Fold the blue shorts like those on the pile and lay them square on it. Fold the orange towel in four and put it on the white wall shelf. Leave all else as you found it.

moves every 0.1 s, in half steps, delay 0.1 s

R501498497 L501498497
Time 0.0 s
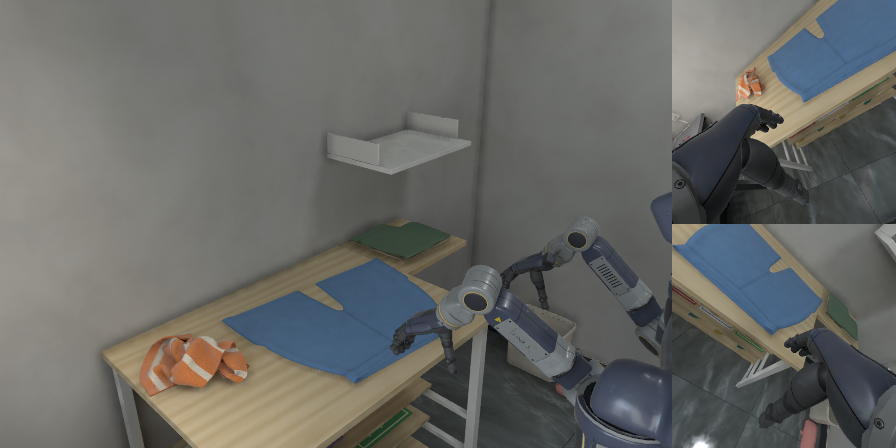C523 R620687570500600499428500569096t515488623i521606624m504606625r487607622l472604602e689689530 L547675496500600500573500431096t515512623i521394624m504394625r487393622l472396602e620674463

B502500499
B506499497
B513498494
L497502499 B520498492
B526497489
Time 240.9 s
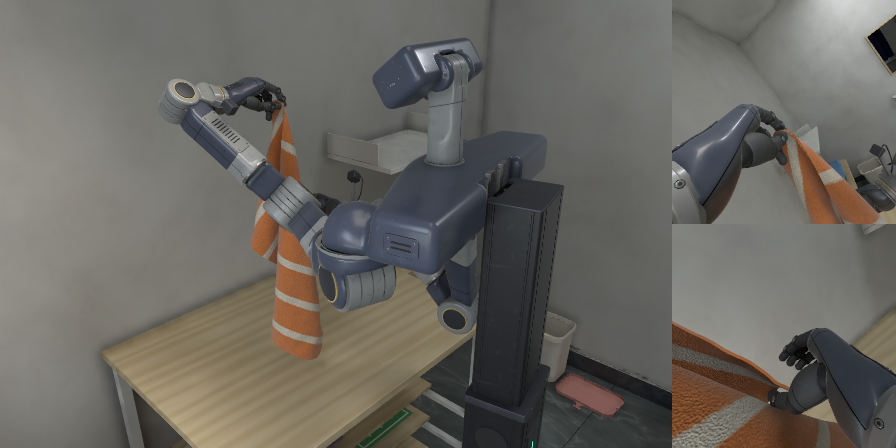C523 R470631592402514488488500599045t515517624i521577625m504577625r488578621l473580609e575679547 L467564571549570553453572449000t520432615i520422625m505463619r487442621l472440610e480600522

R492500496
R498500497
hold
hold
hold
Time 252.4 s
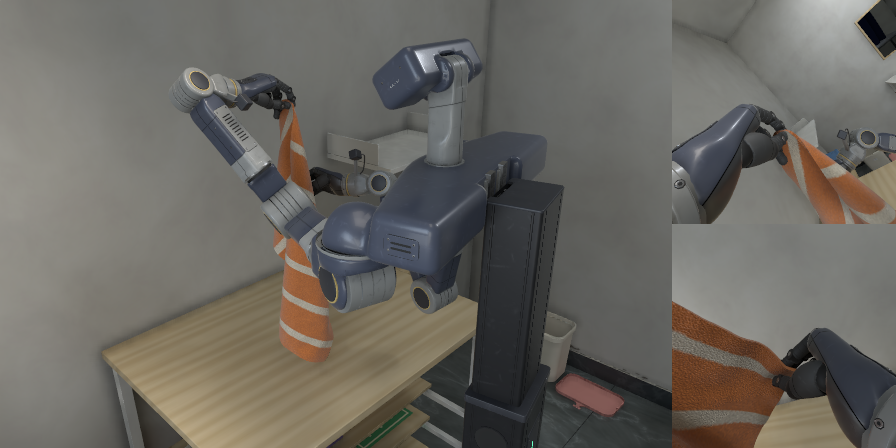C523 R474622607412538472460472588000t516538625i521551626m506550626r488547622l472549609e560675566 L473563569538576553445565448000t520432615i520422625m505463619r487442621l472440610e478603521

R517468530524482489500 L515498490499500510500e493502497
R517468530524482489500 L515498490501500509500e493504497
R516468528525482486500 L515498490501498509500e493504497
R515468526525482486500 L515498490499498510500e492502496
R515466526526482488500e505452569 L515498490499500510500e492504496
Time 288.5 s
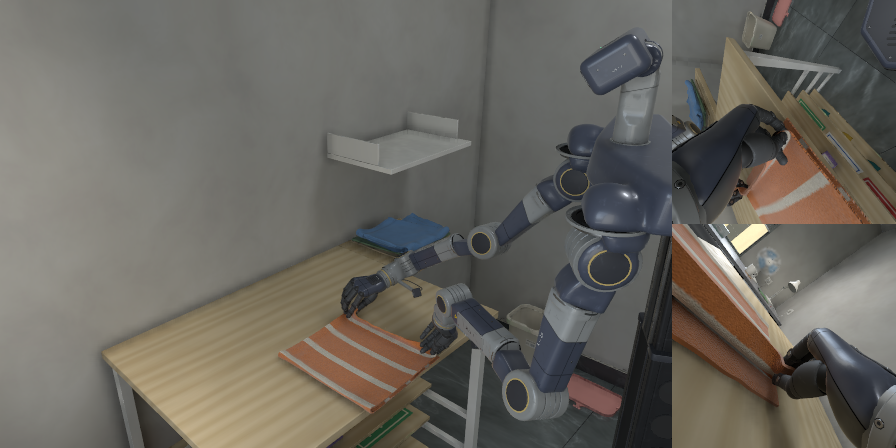C523 R508722614439578486443444440000t517539625i522551626m505548626r488547622l472549609e603658598 L558721560443581511439466429000t519432615i520422625m505463619r487441621l472440610e593676466

Rt498498498i499508500m498516501r499521502l499516501 L503498501t496533509i500503500m499470507r500483501l499485501
R501494494t497485500i499516500m497519500r499520500l500519500 Lt495553509i501498500m499461505r500486500l498482500
R501492494t497482500i499519500m498518500r501515500 L504498499t497551507m499472503r500490499l500486499
R501494494t499484501i499514499r501506498 Lt499532501i500495500m500480499r500492499l501492499
R501494494t500494500i500505499m500504500l501505500 L503498501t500510500m500486499
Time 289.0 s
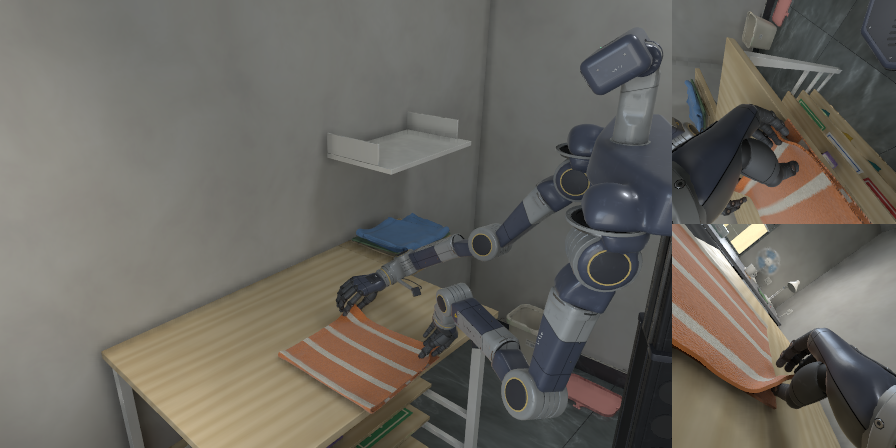C523 R508721613439578486443444440030t514525624i521570626m504569625r487569622l472569609e604659597 L558720560443581511439466429048t515486625i522420625m504425625r487424622l471420610e593676466

L503498501m500488499
R501496494t500501500m500499500 Lt500498500i500501500
R499494496t500501500i500499500m500499500 L504498499i500502500
Lm500499500
R503494498 L504496499i500502500m500501500
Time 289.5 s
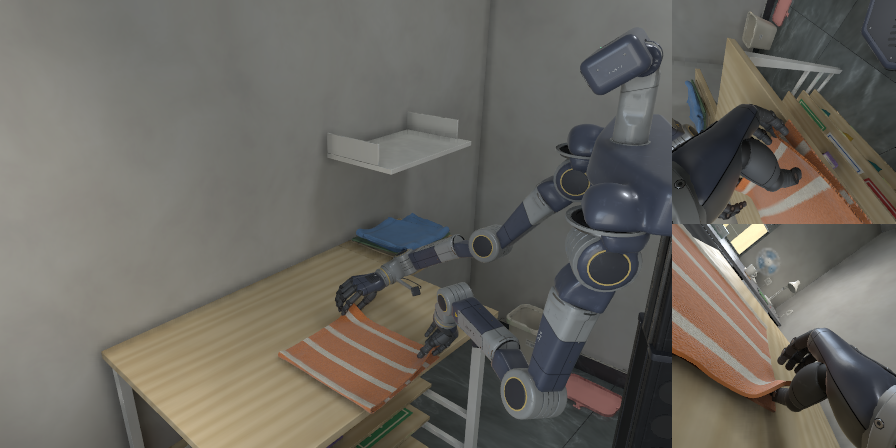C523 R507721613439578486443444440031t515524624i521570625m504569625r488570621l473572610e604660596 L559720561443581511439466429054t515486624i521420625m504413624r487420621l472419610e593676467

R511494502 L508496504m500505501
R518496505 L512496511m500506501
R521494510 L517496515m500505501
R525492512 L521494517m500504500
R528490513 L522492519i500499500
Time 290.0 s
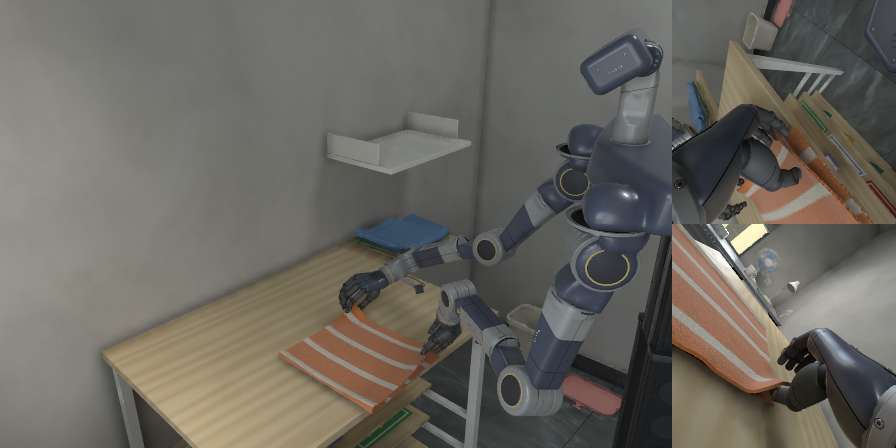C523 R511719615439578486443444440031t515524624i521569625m504569625r488570621l473572610e608663595 L562719564443581511439466429050t515486624i521421625m504420625r487420621l472419610e591676469

R530488514 L522488519m501502500
R530482514 L525482520
R529476515 L525476520i499499500
R525472512 L521472517
R521468510 L517470515
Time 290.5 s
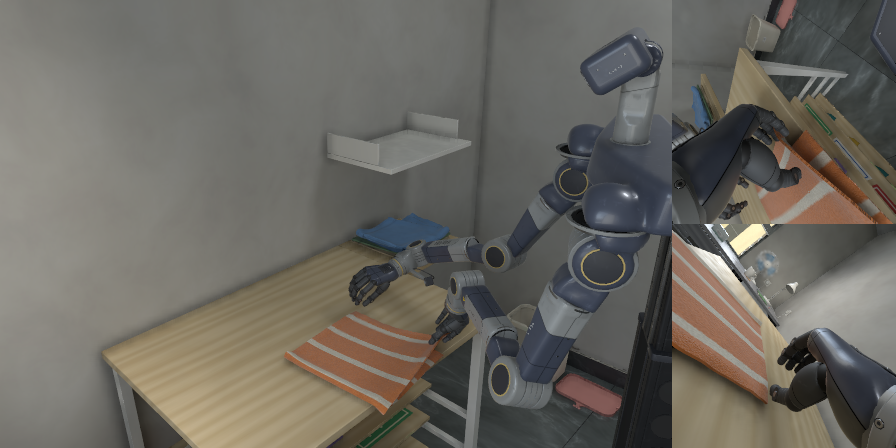C523 R519715620439578486443444440031t515524624i521569625m504569625r488570621l473572610e614667593 L568714570442581510439466429050t515486624i521421625m504421626r487420621l472419610e587674473

R519464507 L514466510i500498500
R513466506 L512466507
R507478500 L507476503
hold
Lm500501499
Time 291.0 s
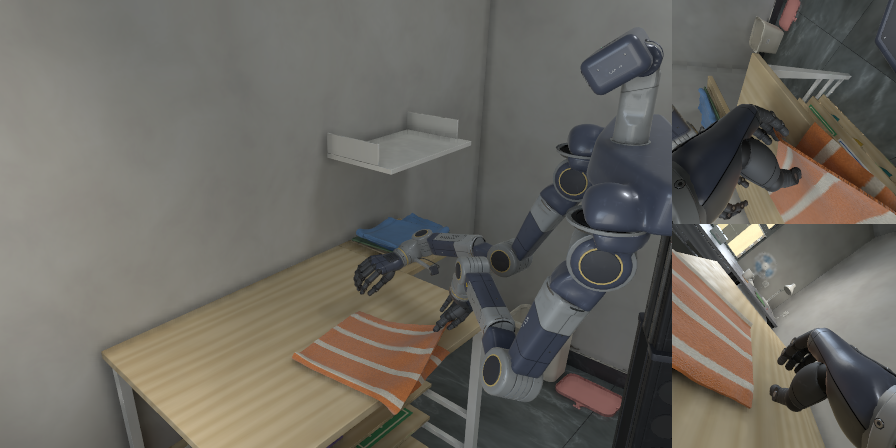C523 R521708621439578486442444440031t515524624i521569625m504569625r488570621l473572610e616669592 L570708572443581511439466429050t515486624i521421625m504421626r487420621l472419610e584673476

R501498497 Li499498500
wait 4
L502504496i500499500m501501500
L504510495
L506516494
L506518494
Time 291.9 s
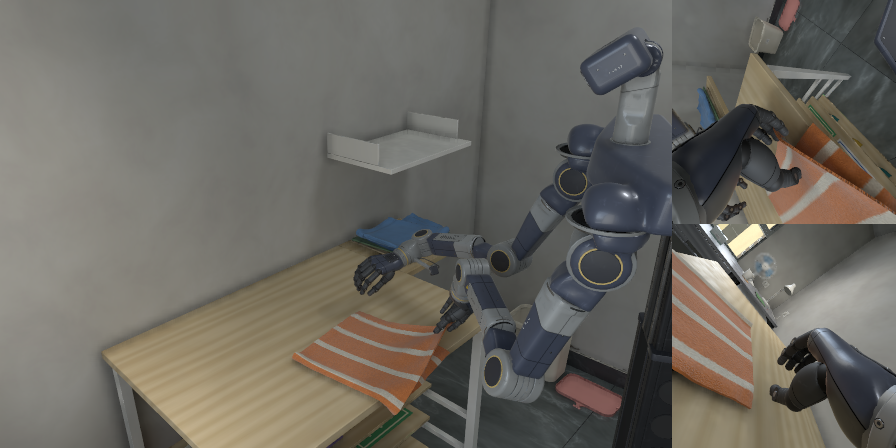C523 R521708621439578486443444440031t515524624i521569625m504569625r488570621l473572610e616669592 L570710572443581511439466429050t515486624i521421625m504421625r487420621l472419610e586673475

L506520491
L506522491
L507522493m500501501
L506518494
L506516494
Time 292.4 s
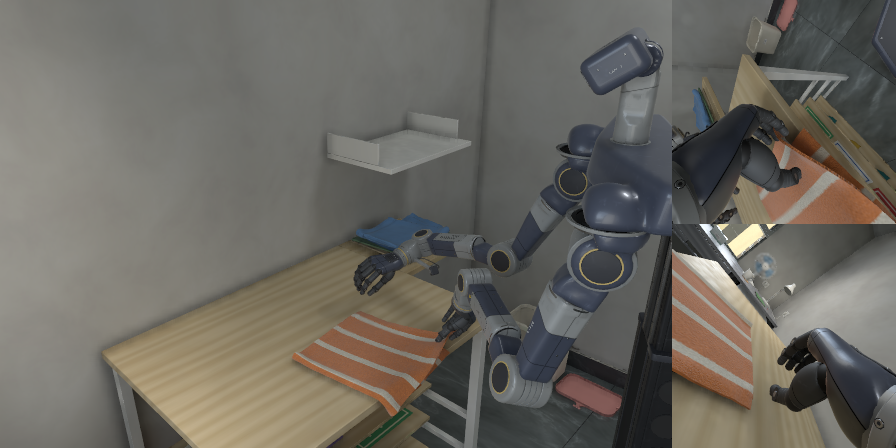C523 R521708621439578486443444440031t515524624i521569625m504569625r488570621l473572610e616669592 L572716570442581511439466429050t515486624i521420625m504421626r487420621l472419610e589675473

L506514494
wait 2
Lm501501499
hold
Li500494500
Li500491501
Li500483499
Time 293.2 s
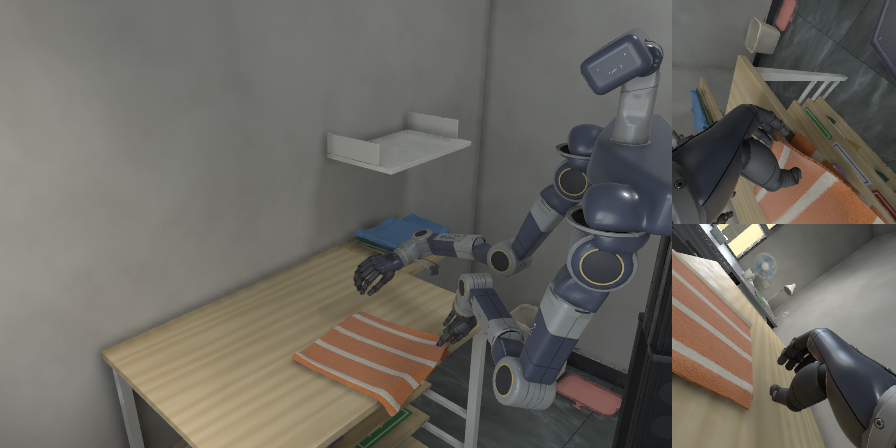C523 R521708621439578486443444440031t515524624i521569625m504569625r488570621l473572610e616669592 L572718570443581511439466429051t515486624i521419625m504420625r487420621l472419610e590675472

Li500483498
Li500485498
Li500491499
Li500494499
Li500494499
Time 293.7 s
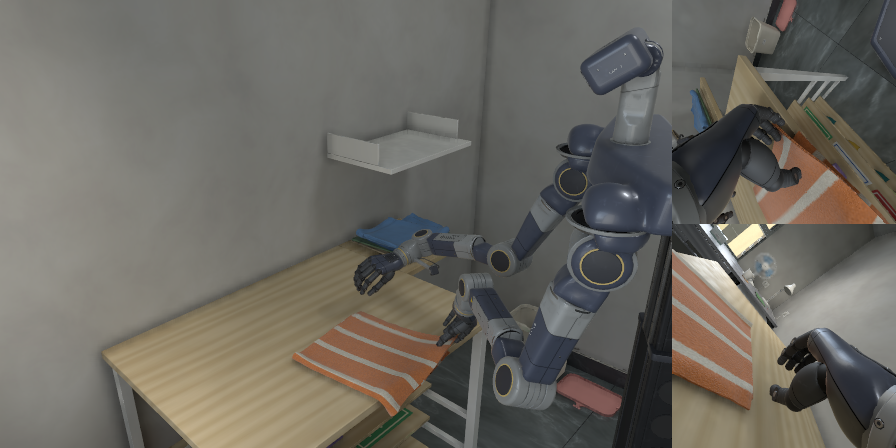C523 R521708621439578486443444440031t515524624i521569625m504569625r488570621l473572610e616669592 L572718570443581511439466429061t515486624i522398624m505422625r487420621l472419610e590675472

Li500494498
Li500495499
Li500495498
hold
Li500495498
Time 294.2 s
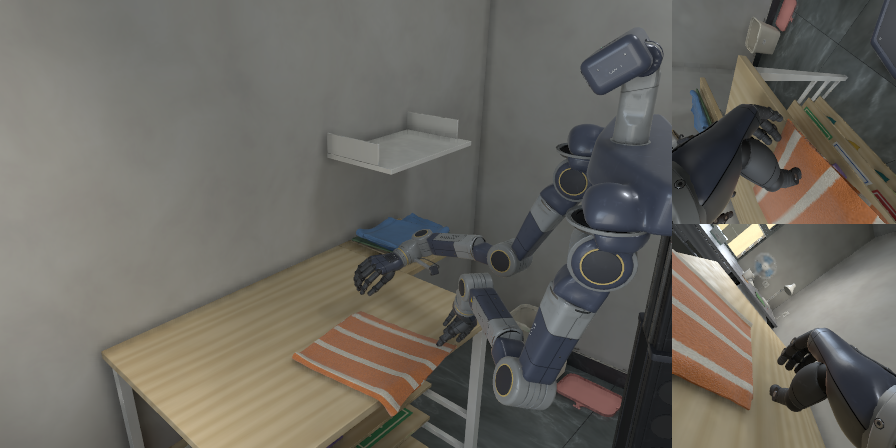C523 R521708621439578486443444440031t515524624i521569625m504569625r488570621l473572610e616669592 L572718570443581511439466429065t515486624i522390622m505422625r487420621l472419610e590675472

Rt500497500i500503500m500503500r500503500l500503500 Lt500504500i499508503m499495500r500496500l500495500
R499498496501498497500t500489500i500511500m500512500r500512500l500510500 L501500502498500497500i499523504
R498496494503498493500t500487500i500513500m500514500r500514500l500513500 L499498506498498494500
R497498492506498491500 L498498511501496490500i500515501
R497498492508496490500i500505500 L498498511500496488500t500499500i500501500
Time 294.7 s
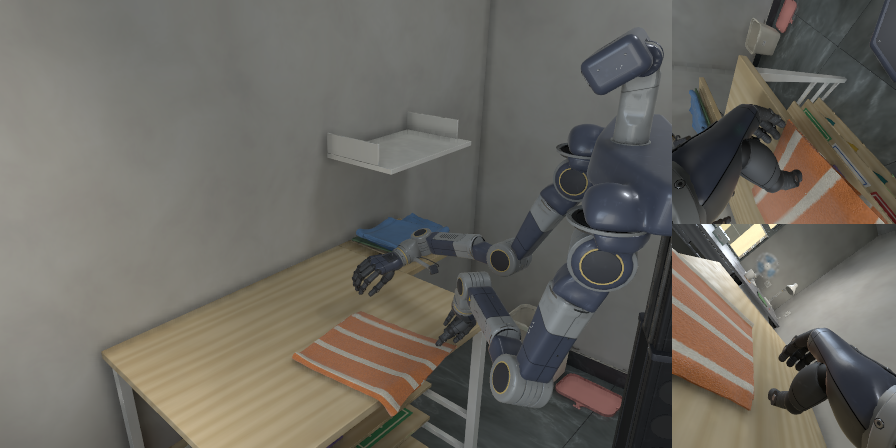C523 R521708621441580486441447439052t515514624i521580625m504581626r488581621l473583610e616668592 L572718571445583509438467429062t515490624i521409625m504417625r487416621l472414610e587674474

R499500491507496488500 L496498512498496487500t500493500i500501501m500502500
R498500489507494488500 L497498514499496484500t499500500i500505500m500500501
R495502489508494487500 L497498514499496484500t500502500i500504500
R496504491507494486500 L497498514499496484500t500504500m500499500
R498508489509494485500 L497500514500496481500i500503500
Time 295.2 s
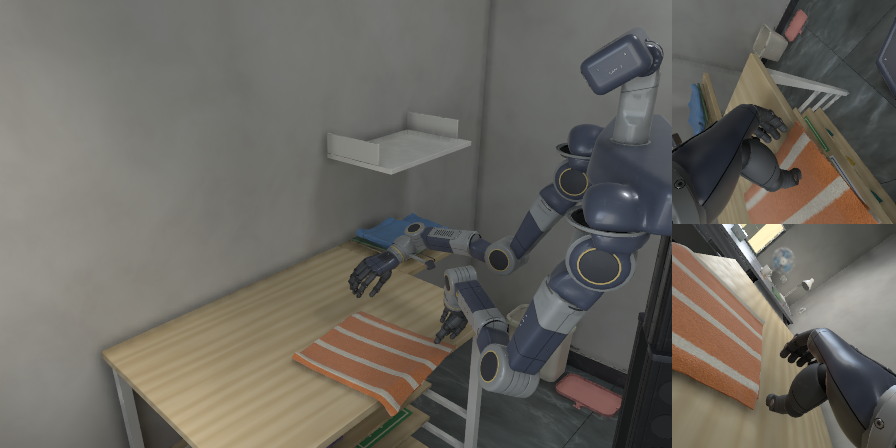C523 R520710619452587490439458433058t515511624i521583625m504584625r488584621l473586610e614667594 L571718575457590506437475427058t515489624i521414626m504417626r487416621l472414610e582671480

R496508491509494485500 L496500512500494481500
R496510491509494485500 L498500511498494482500
R497512492509496485500 L497500509498494482500
R497514492509494485500 L498500508500496481500
R498516494510494486500 L497502507500496481500
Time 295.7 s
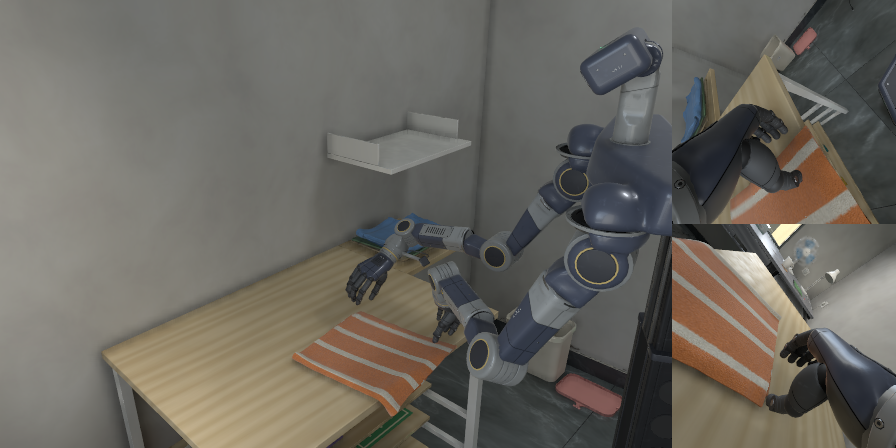C523 R519713617466594495438473427058t515511624i521583625m504584625r488584621l473586610e610664596 L571719579473596503437485424058t515490624i521417626m504417625r487416621l472414610e579668484

R500516493510494486500 L496502505501494483500
R500518493509494485500 L498504501499494484500
R498518494509494485500 L498504501499496484500
R498518497508496487500 L498504501499496484500
R499520496506496491500 L500510500500496488500
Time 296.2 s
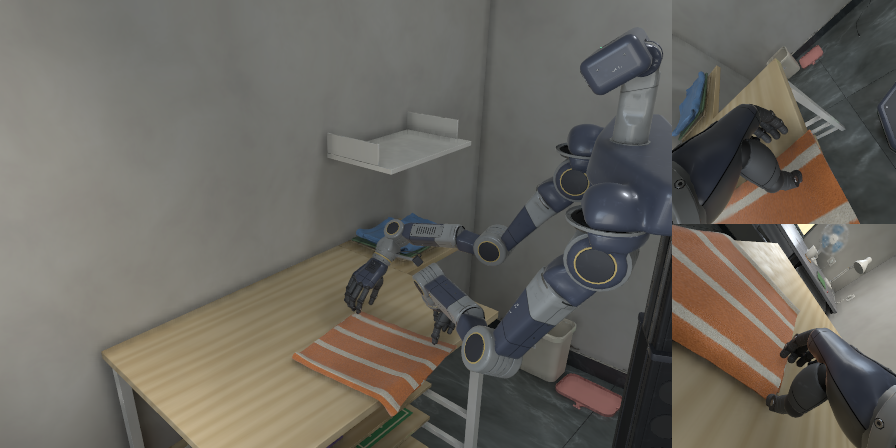C523 R519719616479598501439488421058t515511624i521583625m504584625r488584621l473586610e605660597 L570720580489599501439494421058t515490624i521417626m504417625r487416621l472414610e577666487

R502524496 L501518497
R502526499502500499500 L501524497501500497500
R502528499 L502530496
R502518496 L501522497
R502506496500500500500
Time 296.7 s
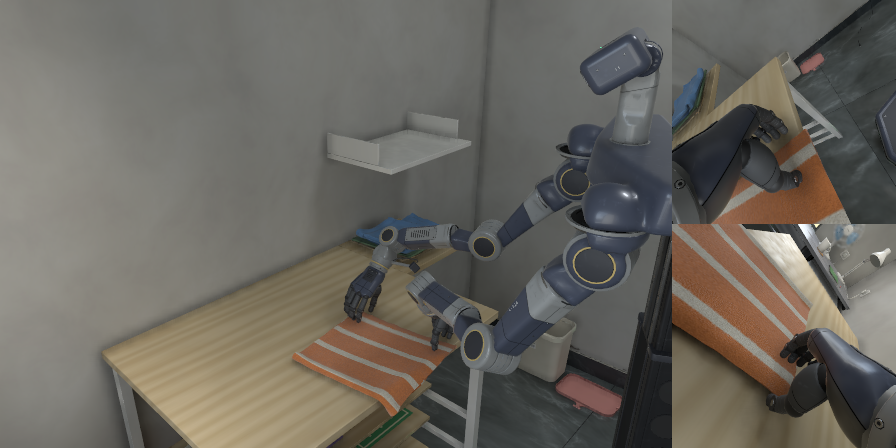C523 R519726617482598503440492420058t515511624i521583625m504584625r488584621l473586610e603658598 L570726580494600501440497420058t515490624i521417626m504417625r487416621l472414610e578666488

R502502496
hold
Rt501504500i500497500m500497500r500497500l500499500 Lt500497500i500502500m500502500r500503500l501501500
Rt501507500i500495500m500495500r500495500l500497500 L499504496503500498500t500495500i500505500m500505500r500505500l501504500
R499502496i500495500m500495500l500497500 L498504494508500495500r500505500
R498502494498500501500t500505500i500495500m500495500r500495500l500497500 L497504492t500495500i500505500m500505500r500505500l500503500
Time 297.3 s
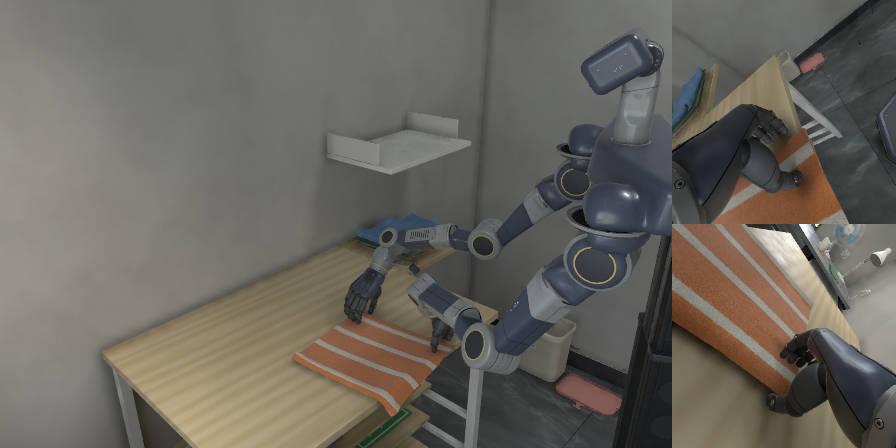C523 R519726616482598503440492420052t515514624i521581625m504581625r488581621l473583610e602657598 L570726580495600502440498420055t515490624i521420626m504420625r487419621l473416610e578667488

R499502491t500504500i500495500m500495500r500495500l500497500 L496504491503500498500t500495500i500505500m500505500r500505500l500503500
R500502493t500504500i500495500m500495500r500495500l500497500 L499506491t500495500i500505500m500505500r500505500l500503500
R498502494i500495500m500495500r500495500l500497500 L499506491t500495500i500505500m500505500r500505500l500503500
R497502492498500501500t500504500i500495500m500495500r500496500l500497500 L496504491i500506500m500505500r500505500l500503500
R499502491t500504500i500495500m500494500r500496500l500497500 L496504491t500496500i500506500m500505500r500505500l500503500
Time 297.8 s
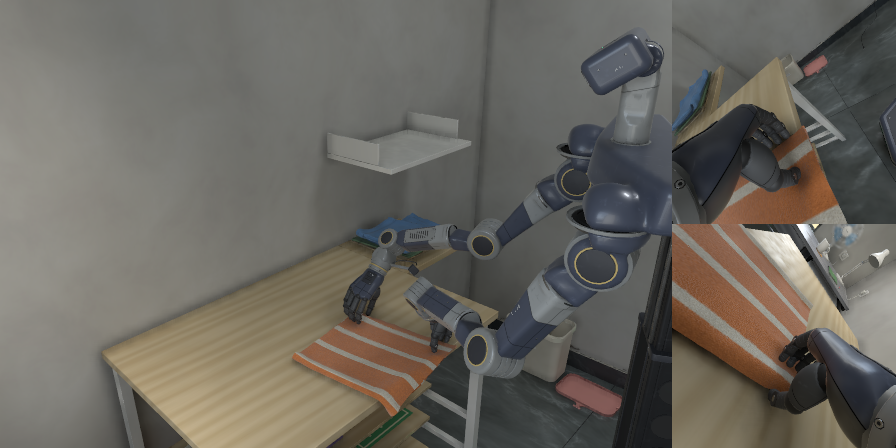C523 R518726615482598502440491421041t515518624i521574625m504574626r488573621l473579610e602657598 L569726579496600504440501420042t515484624i521427626m504427625r487427621l473421610e578668486

R499502491i500496500m500495500r500496500l500497500 L497504492t500496501i500506500m500505500r500505500l500503500
R497502492t501504500i500495500m500494500r500496500l500497500 L497504492t500497501i500506500m500505500r500505500l500503500
R498502494498500501500t501504500i500496500m500494500r500496500l500497500 L499504491t500497501i500506500m500505500r500505500l500503500
R500500493t501504500i500496500m500494500r500496500l500497500 L498504489t500496500i500506500m500505500r500505500l500503500
R500500493t500505500i500496500m500494499r500496500l500496500 L496504491t500495500i500506500m500505500r500505500l500504500
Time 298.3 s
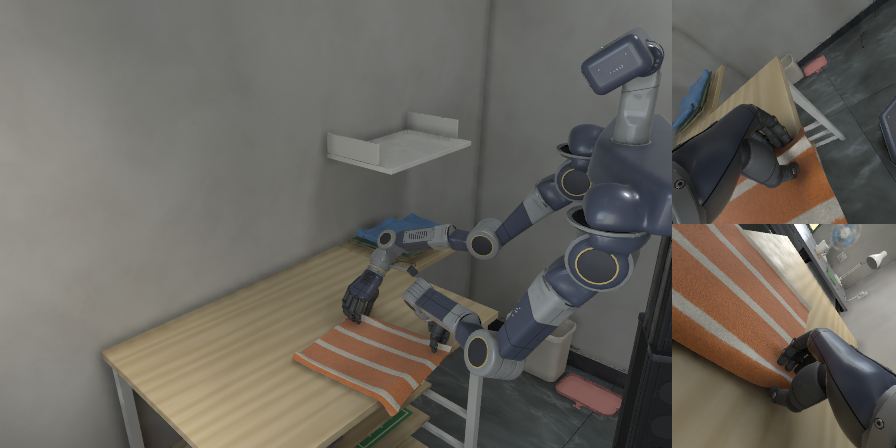C523 R517726614481598501440489421029t515522624i521568625m504566626r488567621l472574610e601657597 L568726578496600505440501420027t515477625i521436626m504435625r487434621l473426610e578668485

R497500492498500501500t500505500i500496500m500494499r500496500 L496504491t500495500i500506500m500505500r500505500
R497500492t500505500i500496500m500494500r500496500l500496500 L497504492t500496500i500507500m500505500r500505500l500504500
R499500491t500506500i500496500m500495500r500496500l500495500 L499504491t500496500i500507499m500505500r500505500l500505500e494498494
R499500491t500507500i500495500m500495500r500496500l500495500 L498504489t500495500i500508499m500505500r500505500
R497500492498500501500t500506500i500495500m500494500r500496500l500494500 L496504491i500507499m500506500r500505500l500506500
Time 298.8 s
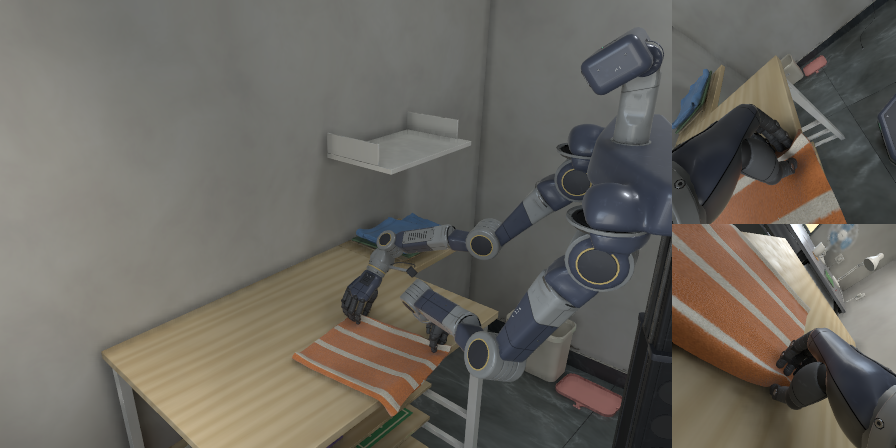C523 R516726612480598500440488421018t515527625i521562625m504558626r488561621l472568610e601657597 L567726576496600505440501420012t515470624i521445626m504442626r487442622l472432610e578668483

R497500492t500506500i500495500m500494500r500496500l500494500 L496504491t500496500i500506499m500506499r500505500l500506500
R499500491t500507499i500495500m500494499r500496500l500494500 L498504489t500495500i500506498m500506499r500505500l500506500
Rt500508499i500495500m500494499r500496500l500494500 L499504491t500495500m500506499r500505500l500506500
Rt500509499i500495500m500494499r500496500l500494500 Lt500494500i500501500m500506500r500506500l500506500
Rt500504499i500494500r500496500l500493499 Lt500497499m500504499l500507499
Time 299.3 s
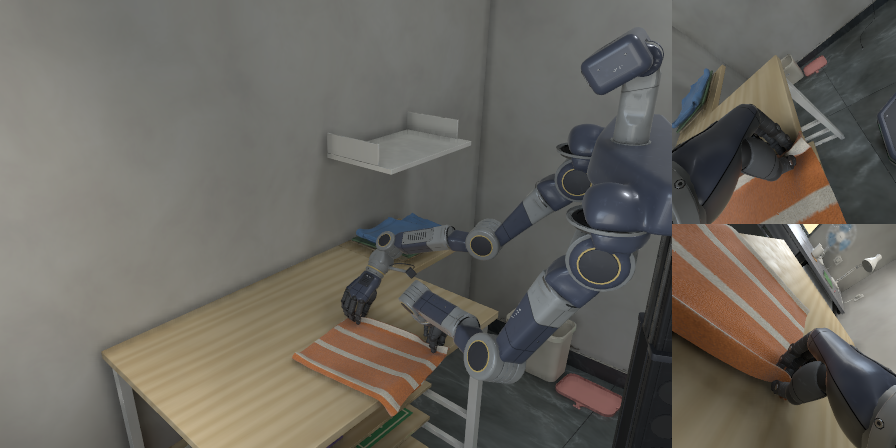C523 R515726611479598499440487421008t515531625i521556626m504552626r488555621l472559610e601657597 L566726575496600505440502420004t515467625i521448626m504447626r487449622l472440610e578668483

Ri500493499r500496500l501493499 Lt502484495i499509497m501506497l500510499
Ri500492498m501498499r500495500l501494500 Lt504468487i498519492m501511494
Rt502519495i499491497m501495498r500495500l501495500 Lt506456476i497526487m502514492
Rt504535487i498484493m501491495l500497500
Rt506547476i498477488m501487493
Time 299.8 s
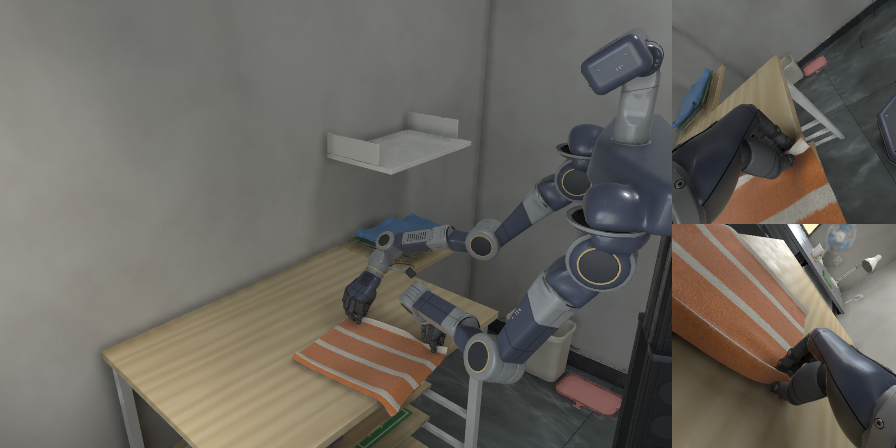C523 R515726611479598499440487421005t515531625i521552626m504550626r487548622l473550609e601657597 L566726575496600505440502420000t514464625i521449626m502450626r487452622l472451609e578668483

Rt507546475i499476487m502486492 Lt507458477
Ri501477488 Li497526487m504513493
Lt507458477
Rt507545476
hold
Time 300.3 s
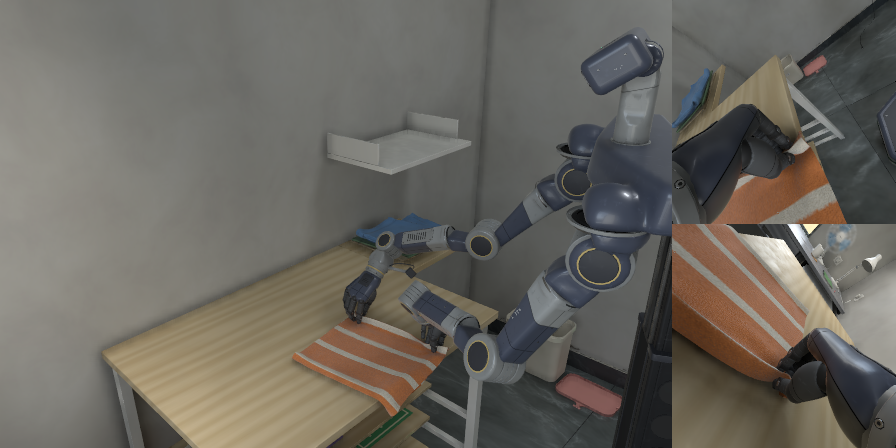C523 R515726611479598499440487421002t514535625i520552626m502551626r488547621l472549609e601657597 L566726575496600505440502420000t514464624i521449626m502450626r487452622l472451609e578668483

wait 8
R499494496 L500496493
R497484492501500502500 L498486489500500500500
R496476486i498476488 L495480489501500502500
R495472484503500501500 L494474487
R492468484504500502500 L495470484502500503500
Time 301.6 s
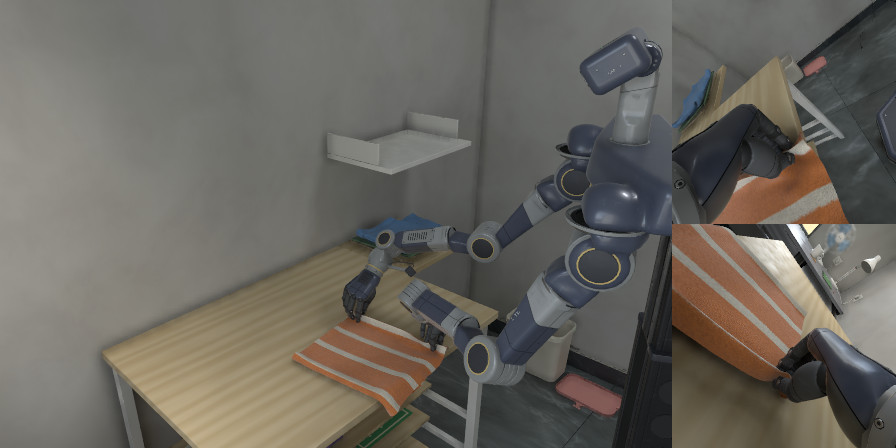C523 R514723609479598500440487421001t515535625i521552626m502550626r488547621l472549609e602659595 L565723574495600505440501420000t514464624i521449626m502451626r487453622l472451609e578669481

R493468483504500502500 L492468481502500503500
R490468481504500502500 L490468481502500503500
R488470479 L490470481503500505500
R487470477503500501500 L488470479502500506500
R487470477504502502500 L487470477502500506500
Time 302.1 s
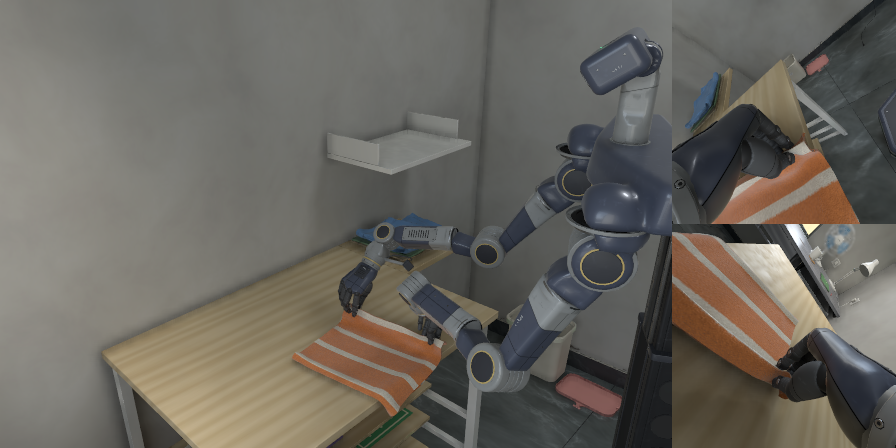C523 R511715605477597503440489421000t516536625i522552626m502550626r488547621l472549609e603661592 L562715569492599508440501420000t514464624i521449626m502451626r487453622l472451609e579670476

R486470475504502502500 L486472475
R486474475504500502500 L486476475502500503500
R486476478 L486478478503500505500
R487478480504500502500 L487480480
R488482479 L490482481502500503500
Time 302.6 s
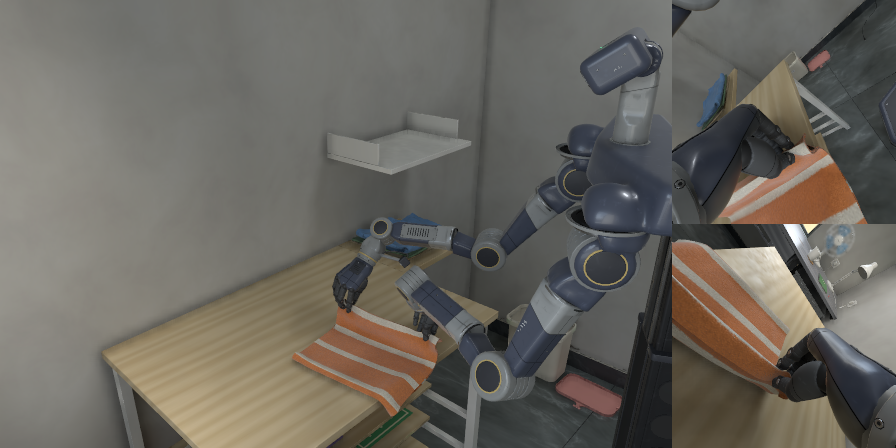C523 R507708599476597506440490421000t516536625i522552626m502550626r488547621l472549609e602661590 L558708563488599510440500420000t514464624i521449626m502451626r487453622l472451609e580671472

R491486482 L491486482
R496490491501500502500 L496492491499500503500
hold
R502500499
hold
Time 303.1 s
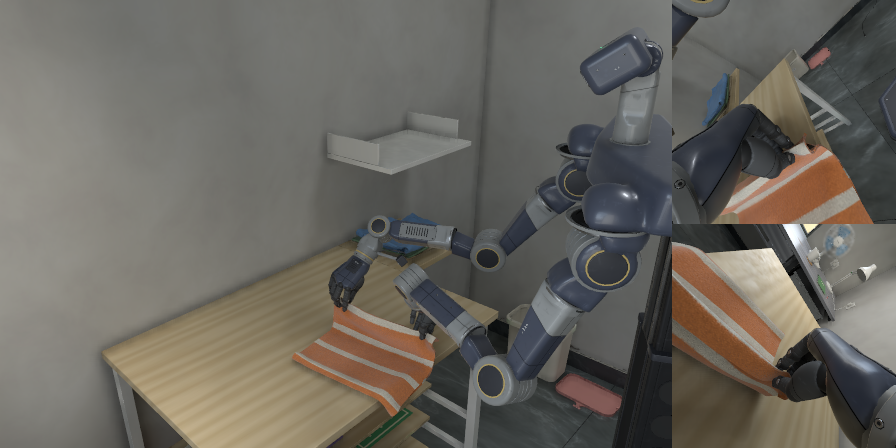C523 R505705597475597508440491420000t516536625i522552626m502550626r488547621l472549609e602661589 L556705561486598510439499420000t514464624i521449626m502451626r487453622l472451609e580671471

hold
hold
R497490492 L496490491501498502500
R493482486 L491482482
R490476481503502501500 L488476479503498501500
